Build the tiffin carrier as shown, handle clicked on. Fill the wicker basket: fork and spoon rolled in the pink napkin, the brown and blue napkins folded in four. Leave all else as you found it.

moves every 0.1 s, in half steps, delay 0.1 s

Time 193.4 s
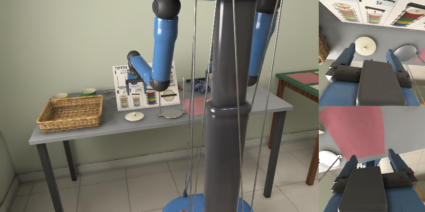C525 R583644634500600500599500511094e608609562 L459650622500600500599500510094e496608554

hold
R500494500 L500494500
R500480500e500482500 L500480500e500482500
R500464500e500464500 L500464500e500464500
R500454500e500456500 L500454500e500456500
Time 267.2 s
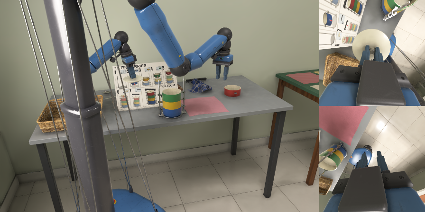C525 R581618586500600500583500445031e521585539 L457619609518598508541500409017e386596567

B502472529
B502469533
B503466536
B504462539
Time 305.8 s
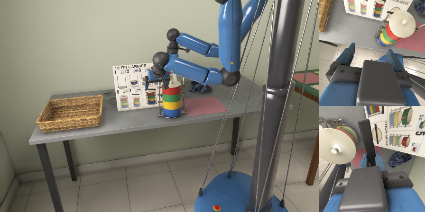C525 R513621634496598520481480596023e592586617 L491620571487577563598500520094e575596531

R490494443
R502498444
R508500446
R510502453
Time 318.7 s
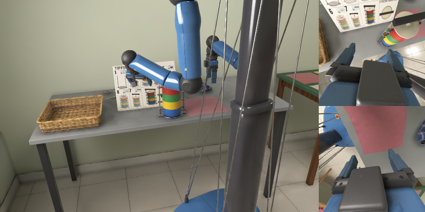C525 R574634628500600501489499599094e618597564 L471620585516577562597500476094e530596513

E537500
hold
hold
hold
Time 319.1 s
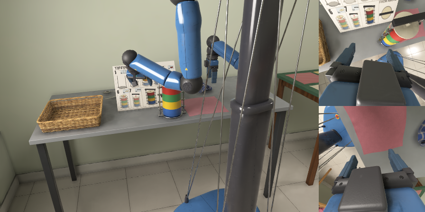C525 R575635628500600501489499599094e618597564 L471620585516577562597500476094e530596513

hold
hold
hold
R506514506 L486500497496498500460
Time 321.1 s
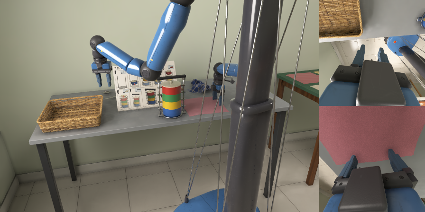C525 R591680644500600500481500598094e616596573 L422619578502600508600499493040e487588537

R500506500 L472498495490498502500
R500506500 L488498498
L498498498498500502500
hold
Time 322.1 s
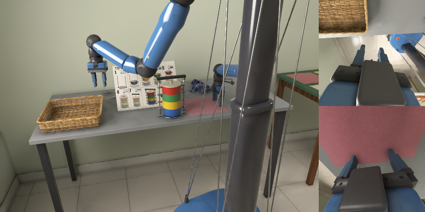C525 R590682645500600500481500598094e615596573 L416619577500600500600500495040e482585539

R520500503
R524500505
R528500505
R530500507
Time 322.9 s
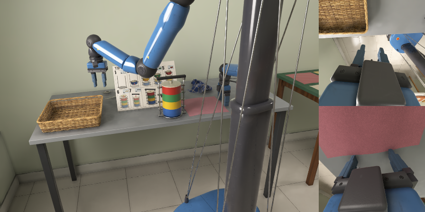C525 R601682646500600500481500598094e617596573 L416619577500600500600500495040e482585539

R530500507
R530500507
R530500505
R530500505
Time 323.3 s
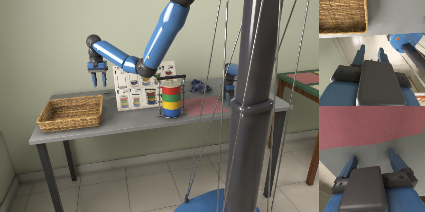C525 R607682648500600500481500598094e618596573 L416619577500600500600500495040e482585539

R530498505
R532498507
R530500507
R530500505
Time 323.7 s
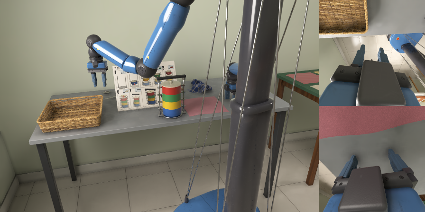C525 R613682649500600500481500598094e619596574 L416619577500600500600500495040e482585539

R530500505
R530500505
R532500505
R532500505
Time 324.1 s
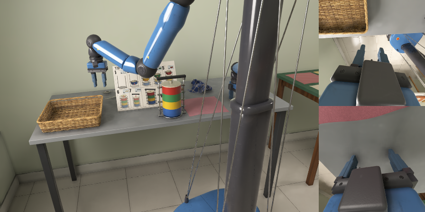C525 R621682651500600500481500598094e619596575 L416619577500600500600500495040e482585539

R530498507
R530498507
R530500505
R530500505
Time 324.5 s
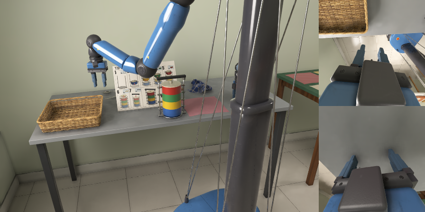C525 R628682652500600500481500598094e621596577 L416619577500600500600500495040e482585539

R526500505
R524498505
R518498505
R512500502
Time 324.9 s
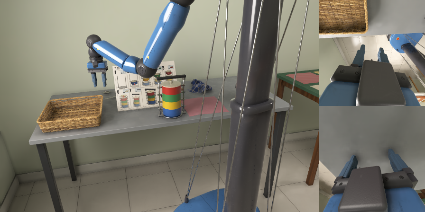C525 R633682653500600500481500598094e622595579 L416619577500600500600500495040e482585539

R506500500
hold
hold
hold
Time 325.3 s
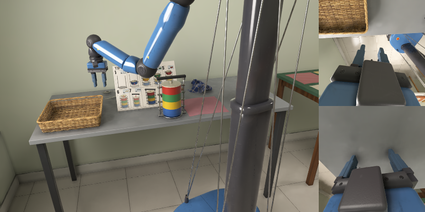C525 R635682653500600500481500598094e622595580 L416619577500600500600500495040e482585539

R486492497
R468484495498498500500
R450488490
R434494488500500500500
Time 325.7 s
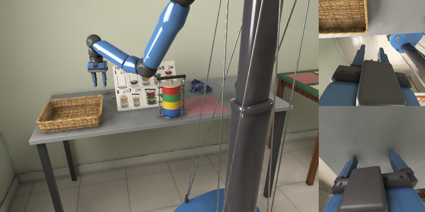C525 R631680653500600500480500598094e621595578 L416619577500600500600500495040e482585539

R423498483
R419500483
R417500481
R417500483
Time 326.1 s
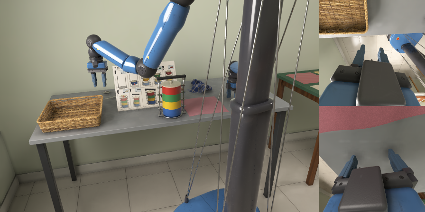C525 R614679649501600500480500598094e619596574 L416619577500600500600500495040e482585539

R415500483
R419500483
R438504488
R458508492
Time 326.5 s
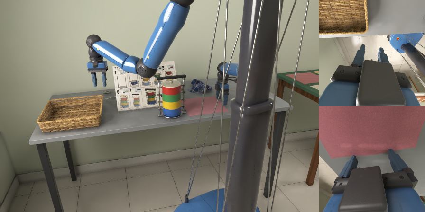C525 R596680645501600500480500598094e617596572 L416619577500600500600500495040e482585539

R474510495
R486510497
R496508500500500500500
R500506500
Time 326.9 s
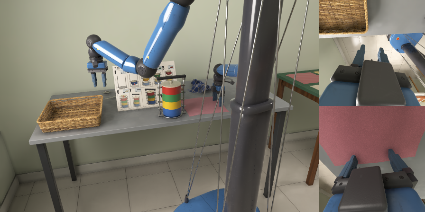C525 R591682645500600500480500598094e615596574 L416619577500600500600500495040e482585539

R500506498
hold
hold
hold
R504506498
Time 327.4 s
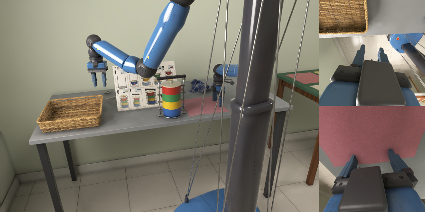C525 R591682645500600500480500598094e615596574 L416619577500600500600500495040e482585539

R508506500
R514506501
R518506501
R522506501
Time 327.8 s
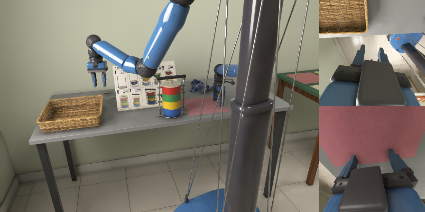C525 R592682645500600500480500598094e615596574 L415619576500600500600500495040e482585539

R522506501
R522504501
R522504501
R520504501
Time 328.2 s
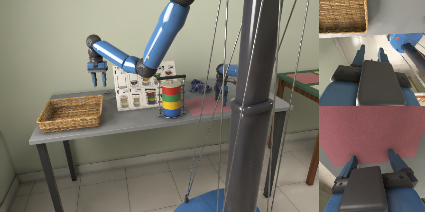C525 R596682646500600500480500598094e616596574 L416619577500600500600500495040e482585539

R518504501
R516504501
R512504500
hold
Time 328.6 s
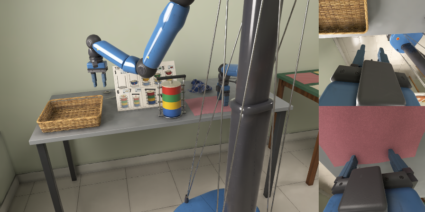C525 R599682646500600500480500598094e617596573 L416619577500600500600500495040e482585539

hold
hold
R508504500
R516504503
R522504503
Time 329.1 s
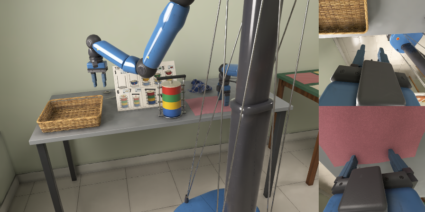C525 R600682647500600500480500598094e617596573 L415619577500600500600500495040e482585539

R528504503
R532504503
R534504505
R534504505
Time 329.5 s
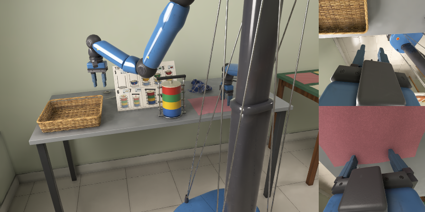C525 R606682648500600500480500598094e617596574 L416619577500600500600500495040e482585539

R534504505
R534504505
R534504505
R534504503
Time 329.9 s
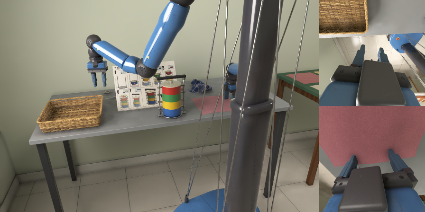C525 R613682649500600500480500598094e618596574 L416619577500600500600500495040e482585539

R534504503
R534504505
R536504505
R534504505
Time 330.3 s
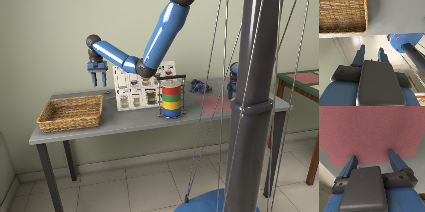C525 R619682651500600500480500598094e619596576 L416619577500600500600500495040e482585539

R534504505
R534504505
R534504505
R534504503
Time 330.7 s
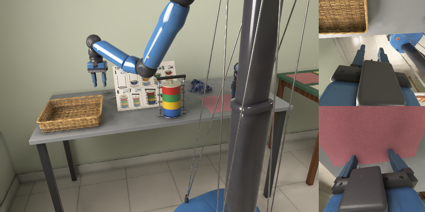C525 R626682652500600500480500598094e620596577 L416619577500600500600500495040e482585539

R534504503
R532504503
R528504503
R520504503
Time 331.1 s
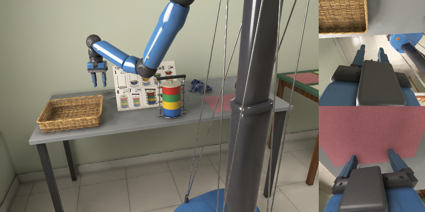C525 R633682653500600500480500598094e621595579 L415619577500600500600500495040e482585539

R514504503
R510504500
hold
R502504498
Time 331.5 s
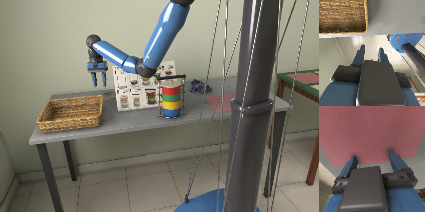C525 R635682654500600500480500598094e622595580 L416619577500600500600500495040e482585539

hold
R502502498498500500490
R502494498498500500490
R500482498500500500490
R500468498
R500456498500500500460
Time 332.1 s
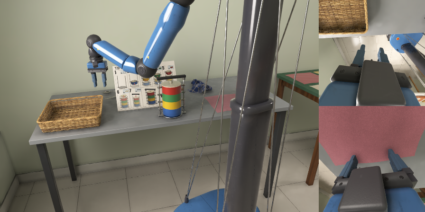C525 R635680654500600500480500598086e622595579 L416619577500600500600500495040e482585539

R500440494500500500460
R498428488500500500460
R497418482498500500460
R497410478
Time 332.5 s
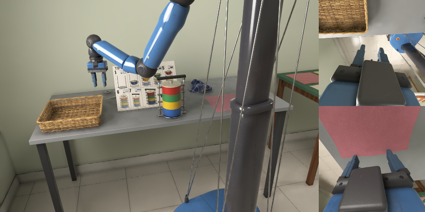C525 R635668652501600500480500598084e621596575 L416619577500600500600500495040e482585539

R497408476500500500462
R497410476
R497416478
R497428482
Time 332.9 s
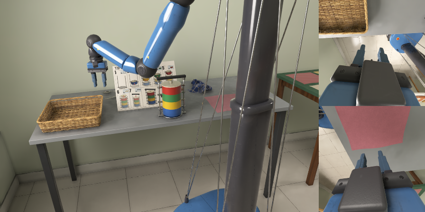C525 R634650648501600500480500598037e620597569 L416619577500600500600500495040e482585539

R499446486
R498464490
R500482496
hold
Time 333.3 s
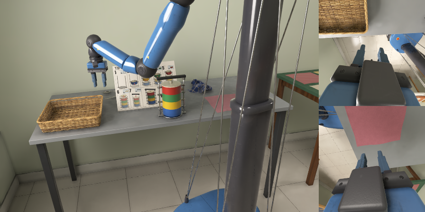C525 R634636644501600500480500598035e620597568 L416619577500600500600500495040e482585539

hold
hold
B500501499
B500504496
B499508493
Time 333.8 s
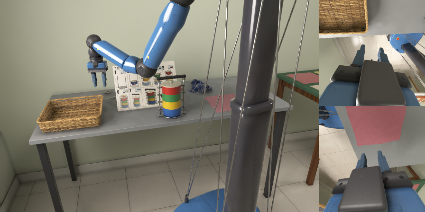C525 R634635644501600500480500598035e620597568 L416619577500600500600500495040e482585539

R498498498 B499513489
B499518485
R496498498500500500500 B499523480
R496498498 B499526477
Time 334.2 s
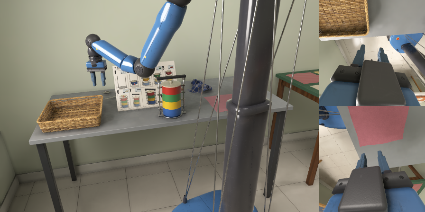C525 R634635640500600500483500599035e617597564 L413618580500600500600500492040e478585540

B499530474
B499534471
B499537467
B499540464
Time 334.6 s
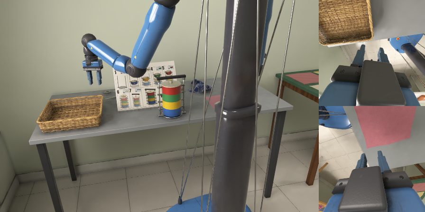C525 R631635629500600500491500600035e608597555 L406619587500600500599500484040e468585542

B499544461
B499547459
B499549457
B499551455
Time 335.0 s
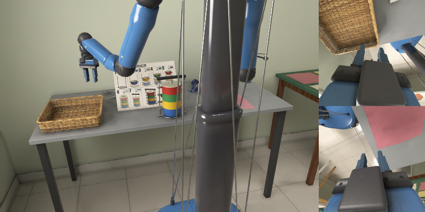C525 R626635614500600500503500600035e595597544 L398619598500600500596500472040e454585547

B499554452
B499556451
B499557450
B499557449
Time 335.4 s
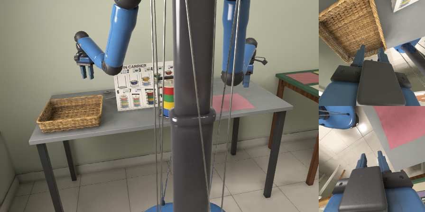C525 R617635597500600500517500598035e576597531 L389619614500600500591500459040e437585555

B499558448
B499559449
B500559449
B500558448
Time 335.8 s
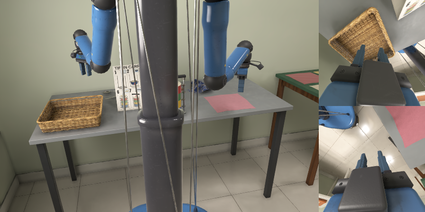C525 R606635581500600500531500595035e555597521 L383619630500600500585500447040e421585566

B499558449
B499557450
B499555451
B499553453
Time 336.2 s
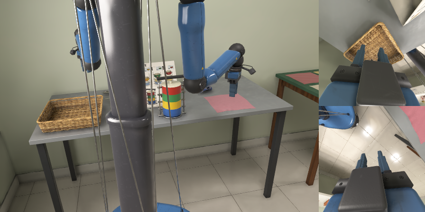C525 R590635565500600500547500588035e531597515 L379619651500600500574500433040e406585580

B499552455
B499549457
B499546459
B499543461
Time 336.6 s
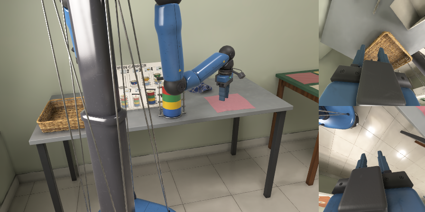C525 R577635554500600500558500582035e510597512 L378619666500600500565500424040e396585595

B499541464
B498537467
B498534471
B499530474
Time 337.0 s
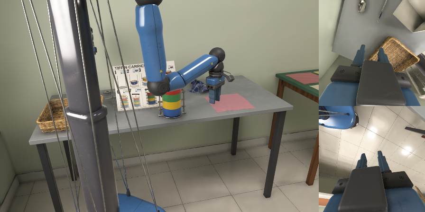C525 R562635546500600500568500574035e493597512 L379619682500600500555500416040e388585607

B499526477
B499521481
B499517485
B500513488
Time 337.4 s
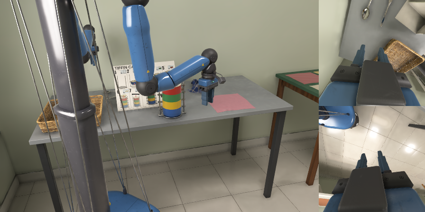C525 R554635542500600500572500569035e482597513 L380619690500600500549500413040e384585615

B500508492
B500504497
hold
hold
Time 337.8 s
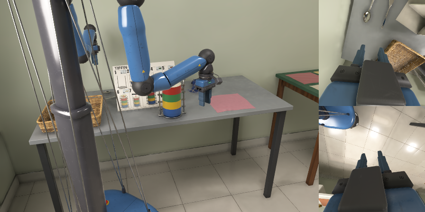C525 R550635540500600499574500567035e478597513 L382619694500600500547500411040e383585618

hold
E511500
E537500
E571500
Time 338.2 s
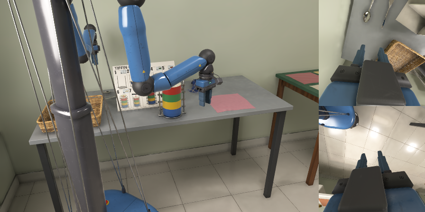C525 R551635540500600500574500567035e478597513 L382619694500600500547500412040e383585618

E602500
E619500
E618500
E600500
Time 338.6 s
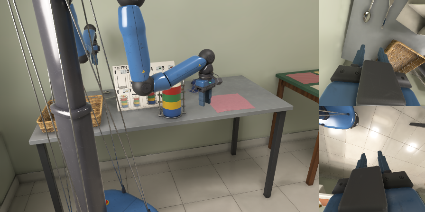C525 R550635540500600500574500567035e478597513 L382619694500600500547500412040e383585618

E567500
hold
hold
hold
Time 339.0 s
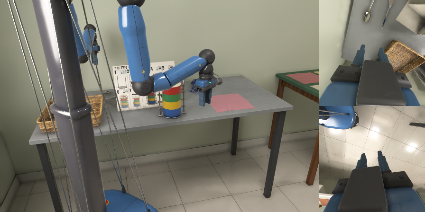C525 R551635540500600500574500567035e478597513 L382619694500600500547500412040e383585618

hold
hold
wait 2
R500504500 L500504500
R500518500e500518500 L500518500e500518500
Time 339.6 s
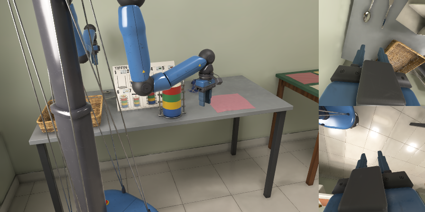C525 R551635540500600500574500567035e478597513 L382619694500600500547500412040e383585618

R500534500e500536500 L500534500e500536500
R500544500e500544500 L500546500e500544500
R500550500e498542499 L500550500e500542498
R500548500e498540499 L500548500e500542498
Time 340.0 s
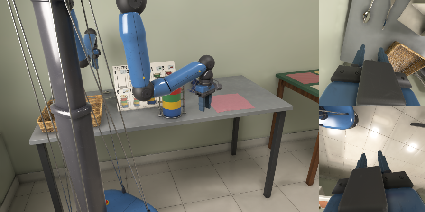C525 R551643540500600500574500567035e478603513 L382627694500600500547500412040e383591618

R500540500e500540500 L500540500e500540500
R500538500e500540500 L500538498e500540500
R500540498e500540500 L500538498e500540500
R500538498e500540500 L500538500e500540500
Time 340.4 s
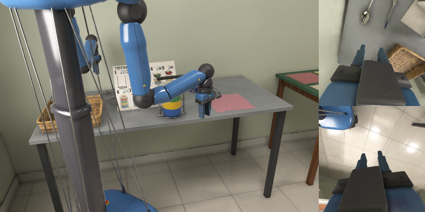C525 R551653540500600500574500567035e478612513 L382637694500600500547500412040e383600617

R500536500e500540500 L500536500e500540502
R500530500e502540501 L500530500e500538502
R500516500e502528501 L500516500e499526504
hold
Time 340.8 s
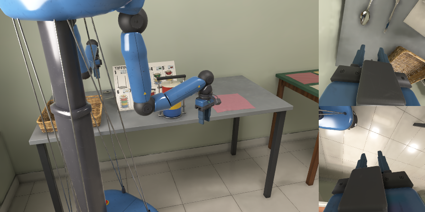C525 R550660540500600499574500567035e478620513 L382644694500600500547500412040e383609618

hold
hold
hold
L509512496500500500490
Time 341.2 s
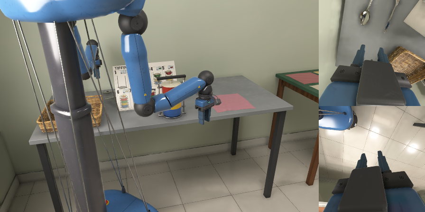C525 R551660540500600500574500567035e478622513 L382644694500600500547500412040e383610618

L521524493500502500500
L530538488500504500500
L539546484500504500500
L544552480500504500500
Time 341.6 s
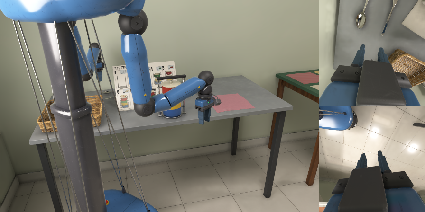C525 R551660540500600499574500567035e478622513 L386649692500600500545500411040e385611615

L546558480500506500500
L547560482500506500500
L547560482500504500500
L538556486502504500500
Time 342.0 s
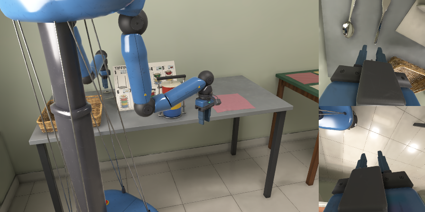C525 R551660540500600500574500567035e478622513 L397663688499600500542500409030e388614610

L526552489
L515544494
L505538497
L500528500
